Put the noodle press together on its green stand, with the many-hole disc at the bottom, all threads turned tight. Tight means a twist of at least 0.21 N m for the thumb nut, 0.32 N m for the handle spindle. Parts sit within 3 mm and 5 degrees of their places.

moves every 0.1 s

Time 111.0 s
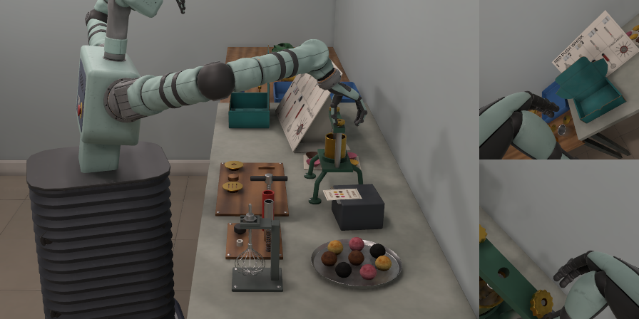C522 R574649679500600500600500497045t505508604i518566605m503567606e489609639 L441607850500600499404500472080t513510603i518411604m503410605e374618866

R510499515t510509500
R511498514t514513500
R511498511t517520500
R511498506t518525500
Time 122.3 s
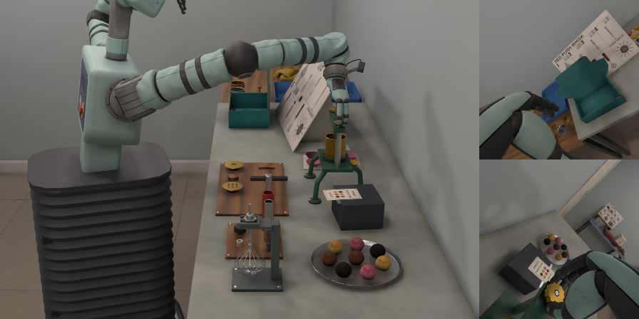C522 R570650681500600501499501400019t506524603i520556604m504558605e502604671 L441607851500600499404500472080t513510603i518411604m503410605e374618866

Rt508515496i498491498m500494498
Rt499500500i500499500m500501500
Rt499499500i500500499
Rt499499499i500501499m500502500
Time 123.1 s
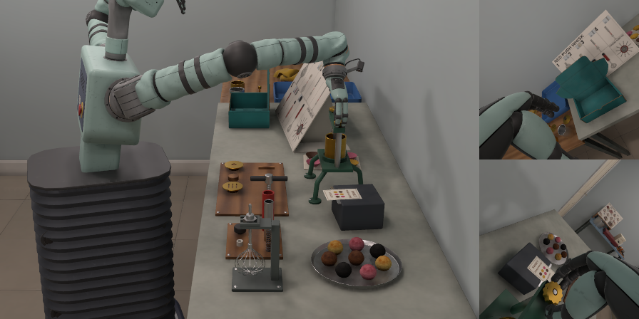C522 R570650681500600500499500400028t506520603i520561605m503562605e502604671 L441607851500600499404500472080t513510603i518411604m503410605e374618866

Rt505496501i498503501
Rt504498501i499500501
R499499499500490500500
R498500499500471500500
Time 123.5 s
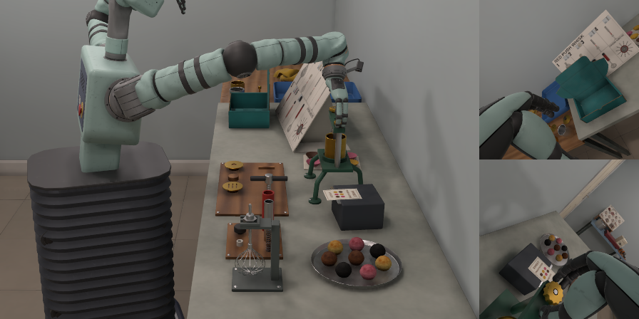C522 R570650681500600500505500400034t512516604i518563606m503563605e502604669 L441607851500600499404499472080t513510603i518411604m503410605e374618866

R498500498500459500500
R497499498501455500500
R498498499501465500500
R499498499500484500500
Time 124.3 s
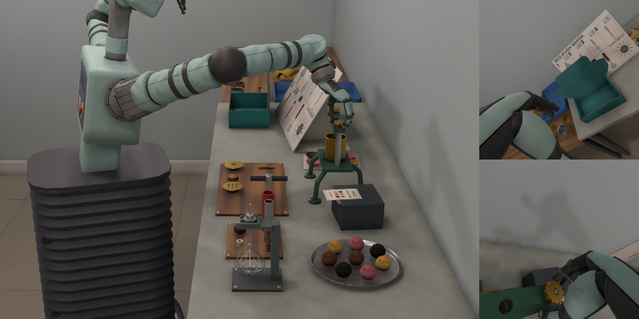C522 R569650681500600501563501423034t512516604i518563606m503563605e495604652 L441607851500600499404499472080t513510603i518411604m503410605e374618866

hold
hold
R499499499
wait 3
Rt500506500i500493500m500495500
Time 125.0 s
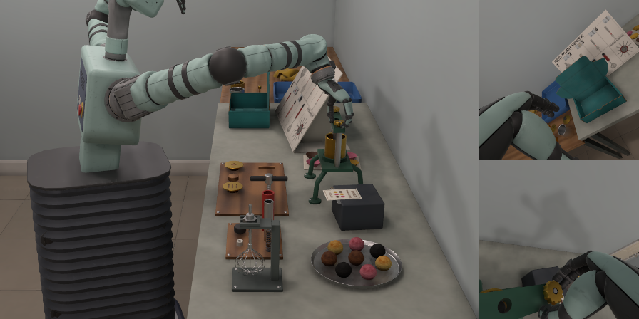C522 R569650680500600501563501422034t512516604i518563606m503562605e495604651 L441607851500600499404500472080t513510603i518411604m503410605e374618866

Rt500511500i500489500m500489500
Rt501508499i499495499m500498500
R499499499t502516495i499489496m500497498
Rt503525489i499483493m500494496
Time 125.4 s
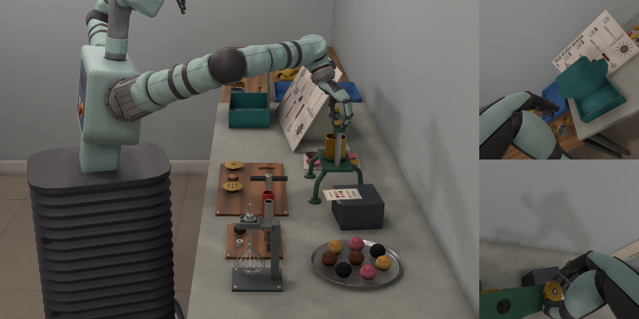C522 R569650680500600501563501422022t512523604i518558605m503557604e495604651 L441607851500600499404499472080t513510603i518411604m503410605e374618866

Rt503527489i499481493m500492497
R499498499500507500500t504528488i499478492m501491497
R500497499500519500500
R500497499500528500500
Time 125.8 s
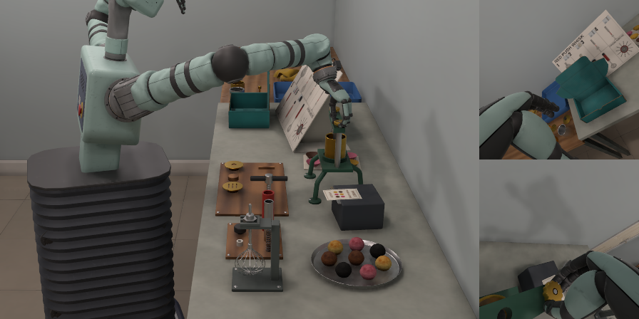C522 R569650680500600501547501412020t509524604i518557605m504556604e496603655 L441607851500600499404500472080t513510603i518411604m503410605e374618866

R499497500500530500500i499480493
R499497499500530500500
R498497499499531500500t512528488
R498497499499524500500
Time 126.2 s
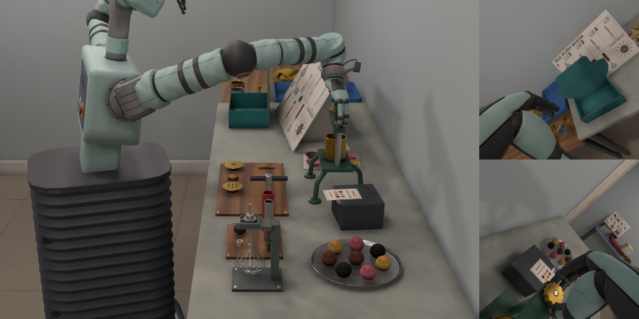C522 R569650680500600500504500400018t503525603i519556605m504556604e501603668 L441607851500600499404500472080t513510603i518411604m503410605e374618866

R498497500500511500500t517528488m499491497
hold
Rt518527488i498481493m500494498
hold
Rt510515496i499490497m500498499
Rt499500500i501500500m499500500
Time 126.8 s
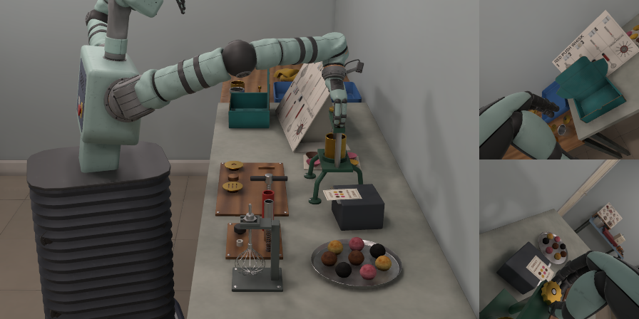C522 R569650680500600500498500400017t504526603i518556605m503553604e502604671 L441607851500600499404500472080t513510603i518411604m503410605e374618866

Rt500499500i501501500m500501500
Rt500499500i500501500m500501500
Rt501498500i500501500m500501500
Rt501498500i500502500m500502500
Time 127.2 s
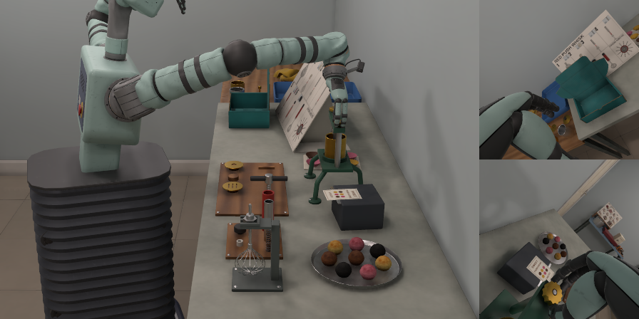C522 R569650680500600500498500400022t503523603i519559605m503556604e502604672 L441607851500600499404499472080t513510603i518411604m503410605e374618866

Rt505492501i499506500m501506500
Rt507493501m501508500
Rt507495502i499503500
Rt505498501i499499500m500501501
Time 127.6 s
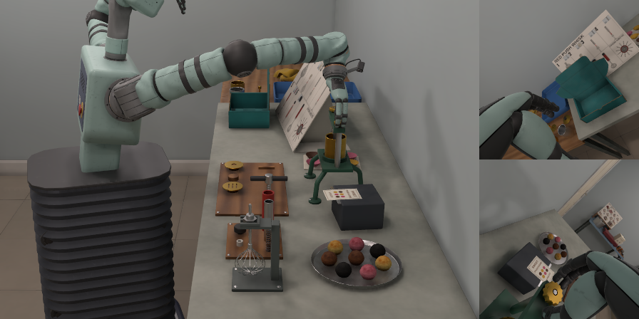C522 R570650681500600500498500400035t509516604i518564605m503564604e502604672 L441607851500600499404499472080t513510603i518411604m503410605e374618866

R498499499500490500500
R498499498500473500500t502500500
R498499498500462500500e488501461
R498499498501459499500
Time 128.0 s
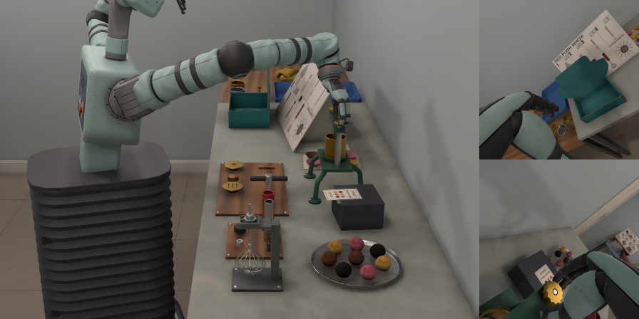C522 R569650681499600500533500406034t512516604i517563605m503563605e499603661 L441607851500600499404500472080t513510603i518411604m503410605e374618866

R498499498501459500500
R498498499501459500500
R499499499501468500500
R499499499501485500500
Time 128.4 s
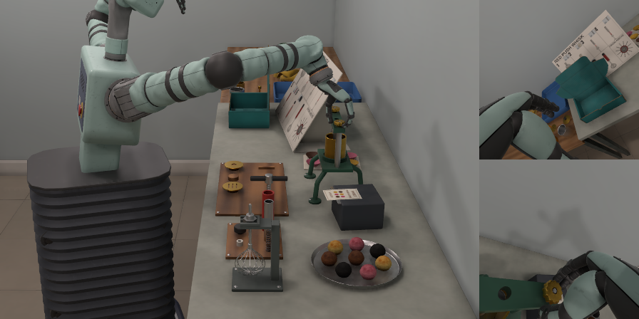C522 R569650680500600500579500439034t512516604i517563605m503562605e492605646 L441607850500600499404500472080t513510603i518411604m503410605e374618866

hold
hold
hold
hold
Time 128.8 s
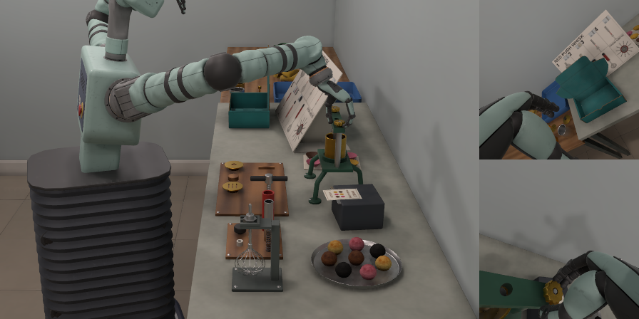C522 R569650680500600501581501442034t512516604i517563605m503562605e492605645 L441607851500600499404499472080t513510603i518411604m503410605e374618866

Rt500506500i500494500m500494500
Rt500511500i500489500m500489500
Rt501508499i500495499m500497499
Rt502515496i500490497m500498498
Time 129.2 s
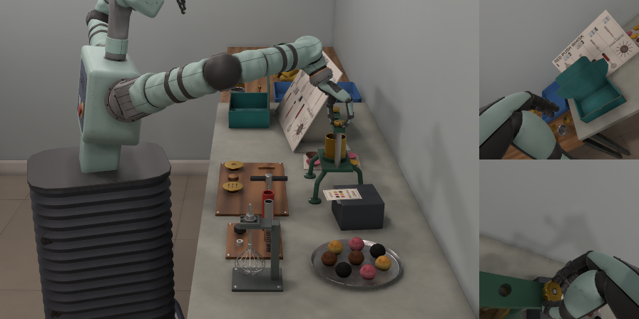C522 R569650680500600501581501441023t512522605i518559606m503557605e492605645 L441607851500600499404499472080t513510603i518411604m503410605e374618866

Rt503525489i499483493m501495496
Rt503527488i499481493m501493497
R499498499500507500500t503528488i499478492m501490497
R499497499500519500500m500490497
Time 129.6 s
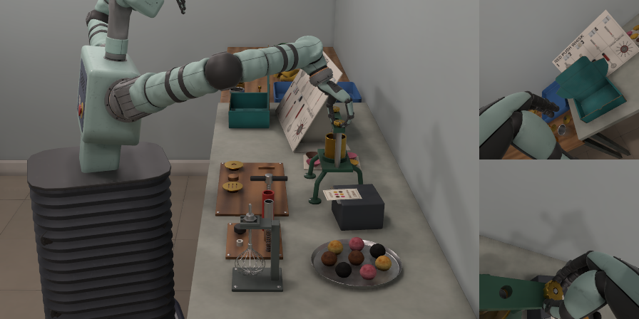C522 R569650680500600501576501435020t512524604i518558605m504556604e492605646 L441607851500600499404500472080t513510603i518411604m503410605e374618866

R499497499500528500500
R499497500499530500500
R499497500499530500500
R499497499500530500500t509528488i499480493
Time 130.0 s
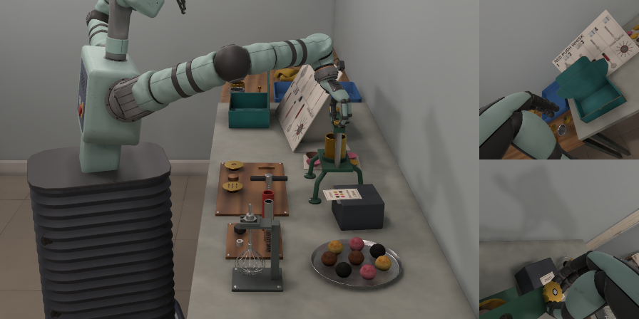C522 R569650680500600501540501408018t506525603i518556605m503555604e497603657 L441607851500600499404500472080t513510603i518411604m503410605e374618866

R499497500500524500500
Rt514528488m501493497
R498497500500503500500
Rt517528488
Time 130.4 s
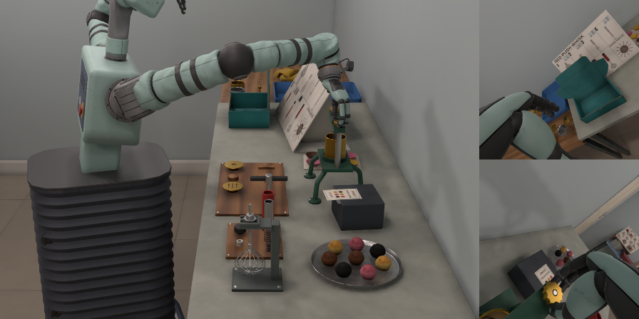C522 R569650680500600501524501403017t504525603i519556605m504555604e499603663 L441607850500600499404500472080t513510603i518411604m503410605e374618866

hold
Rt509515496i499490497m500496499
Rt498500500i501500500m500501500
Rt498499500i501500500
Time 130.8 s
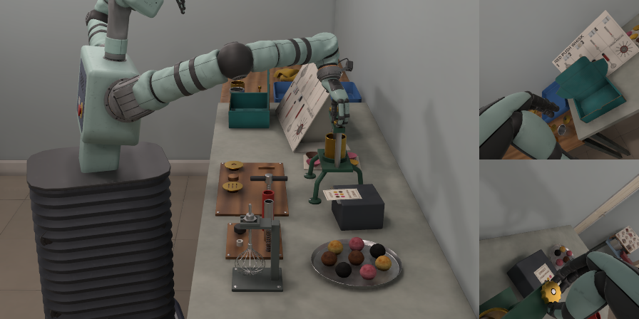C522 R569650680500600501524501403020t504524603i519558605m504555604e499603663 L441607850500600499404500472080t513510603i518411604m503410605e374618866

Rt499498500i500501500m500502500
Rt500498500i500501500m500502500
Rt500497500i500502500m500503500
Rt504492500i499506499m500508500
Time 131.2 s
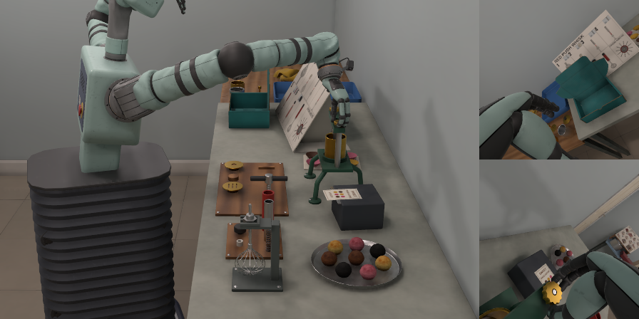C522 R569650681500600501524501403025t503521603i519560605m504559604e500603663 L441607851500600499404500472080t513510603i518411604m503410605e374618866

Rt506493501i499507500m500508501
Rt507495501i499504500m500504501
Rt505498501i499500500
R498495498t503499501i500498500
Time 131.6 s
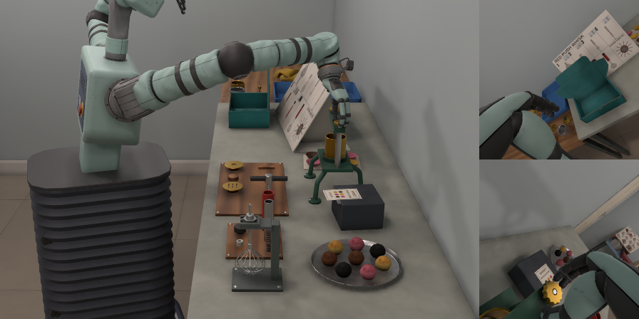C522 R569649681500600501524501403037t511515604i518565605m504564605e500603663 L441607851500600499404500472080t513510603i518411604m503410605e374618866

R497487498t502500500
R490488496500501500500
R479496492500503500500t501500500
R468506487500505500500
